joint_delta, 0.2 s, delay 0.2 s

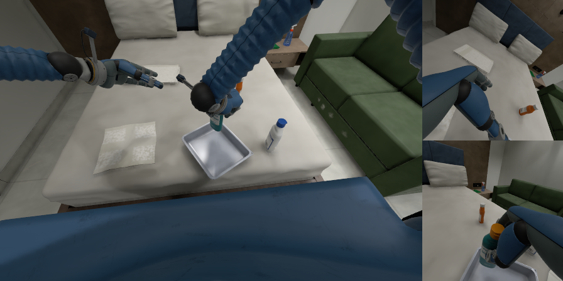R joints 119 5 43 118 66 76 0, 643 -102 217, 36 13 -92, 52 -85 8, 37, tips 26 43 198, 37 105 200, 7 105 200, -22 100 194. L joints 113 51 47 105 66 12 -58, 766 172 320, 11 -85 -52, -90 -30 31, 154, tips 26 17 196, 37 -167 199, 7 -168 200, -22 -169 194. Torso joints 130. Camera 93 -6 734, 58 -7 -81, -12 -99 0

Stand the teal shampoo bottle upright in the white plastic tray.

R499499502503509501495485t502526493i500485496m500490497r500500500 L499501501500498501501500
